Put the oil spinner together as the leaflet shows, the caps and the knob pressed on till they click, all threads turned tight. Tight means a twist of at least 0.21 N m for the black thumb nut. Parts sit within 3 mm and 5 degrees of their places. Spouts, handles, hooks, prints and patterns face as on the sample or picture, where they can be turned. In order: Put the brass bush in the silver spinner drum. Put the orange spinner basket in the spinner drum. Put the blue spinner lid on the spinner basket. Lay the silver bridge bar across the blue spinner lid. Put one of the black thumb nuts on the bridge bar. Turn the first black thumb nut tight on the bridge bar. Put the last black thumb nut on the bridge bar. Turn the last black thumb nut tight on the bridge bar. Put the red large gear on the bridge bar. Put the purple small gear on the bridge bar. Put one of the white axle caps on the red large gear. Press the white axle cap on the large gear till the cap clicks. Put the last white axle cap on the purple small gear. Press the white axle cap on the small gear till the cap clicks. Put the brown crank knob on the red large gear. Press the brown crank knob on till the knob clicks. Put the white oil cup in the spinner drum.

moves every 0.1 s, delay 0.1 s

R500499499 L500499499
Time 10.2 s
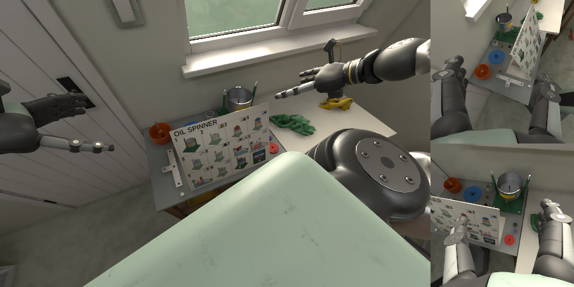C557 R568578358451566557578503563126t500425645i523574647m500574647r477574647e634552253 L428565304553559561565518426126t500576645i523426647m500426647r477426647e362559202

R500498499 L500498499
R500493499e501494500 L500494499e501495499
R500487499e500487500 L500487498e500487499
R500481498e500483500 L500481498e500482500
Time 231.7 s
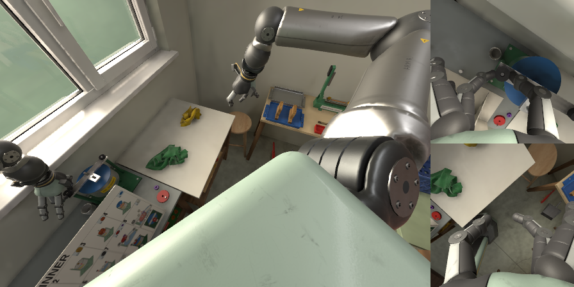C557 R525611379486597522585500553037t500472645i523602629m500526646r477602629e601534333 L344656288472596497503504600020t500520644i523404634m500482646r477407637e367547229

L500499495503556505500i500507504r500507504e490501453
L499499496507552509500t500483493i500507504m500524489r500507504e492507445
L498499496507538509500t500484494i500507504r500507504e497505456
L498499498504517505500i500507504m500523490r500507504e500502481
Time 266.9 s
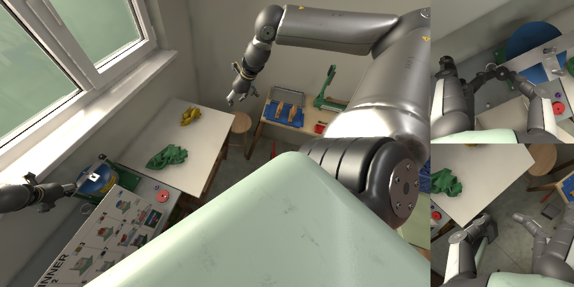C557 R525610380486597522585500553037t500472645i523602629m500526646r477602629e601533334 L344655287473592528578504563020t500520644i523412641m500482646r477422645e362547204

L499498502495484494500e501504523
L501498502495468494500t500500499m500499500
L503498501497453495500t500501500m500499500r500498499
L503498501499446498500t500503500i500501501m500497500
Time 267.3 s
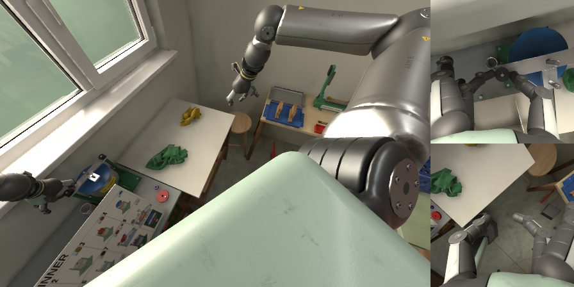C557 R525610380486597522585500553037t500472645i523602629m500526646r477602629e601533334 L344654288474595515557503582024t500522644i523412640m500480647r477421645e363549213

L502499502499444499500m500498499e511505547
L500499502499444500500t500502500i500498499r500497498
L499499502500443500500i500492494m500499500r500488493e515506544
L499502500500443500500t500501500i500494496r500483490e517501544
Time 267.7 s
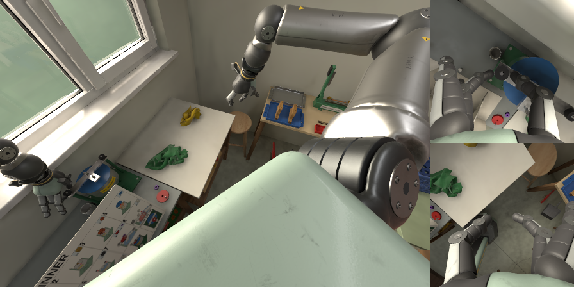C557 R525611379486597522585500553037t500472645i523602629m500526646r477602629e601533333 L344654288474596491479503598029t500524644i523412641m500477646r477419644e367551230

L496500500500448500500i500490492r500485490e517500540
L497499499500468500500r500490493e512501524
L500500498500489500500i500492493r500493495
Lr500495496
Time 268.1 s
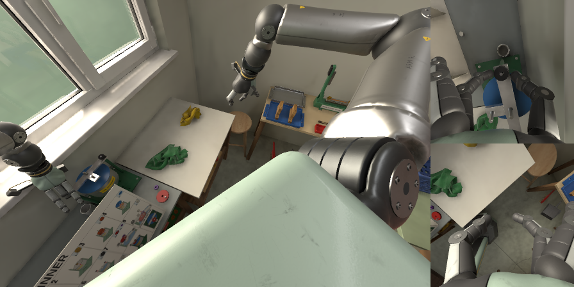C557 R525610379486597522585500553037t500472645i523602629m500526646r477602629e601533333 L343654288486596476421504561030t500525644i523403634m500476646r477403633e373551243

L500499498
Lr500499499
Lr500497497
L500500499500501500500t500498500m500503500r500497498
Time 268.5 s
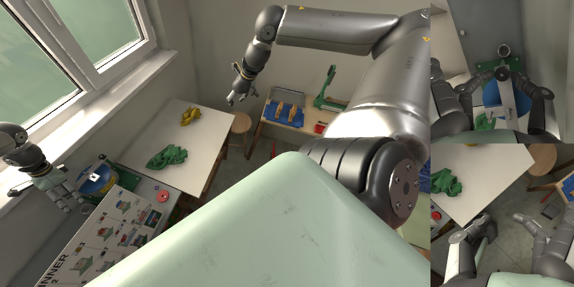C557 R525611379486597522585500553037t500472645i523602629m500526646r477602629e601533333 L343654288486596476420504560030t500525644i523398629m500476646r477400631e373551244

L501500498500503500500t500496500m500505500
L501499498500507500500
L501499498500511501500t500496500m500504500
L501499498500523501500t500499500m500504499
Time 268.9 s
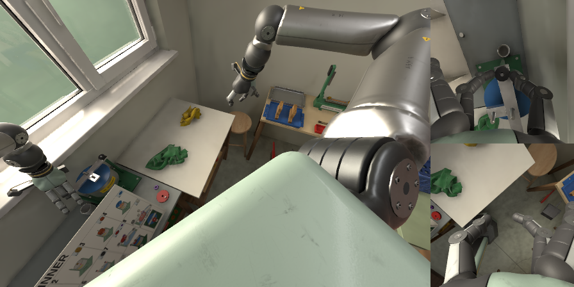C557 R525611379486597522585500553037t500472645i523602629m500526646r477602629e601533333 L343654288483596477426503567024t500521644i523398629m500480647r477398629e372550243

L503499498500541500500t500493498i500504503m500514495r500504503
L503499498500553500500t500485494i500506505m500524489r500506505
L502500496501557500500t500482492i500506505m500528486r500506505e485497462
L501499496501556500500t500481492i500506505m500529486r500506505e485504457
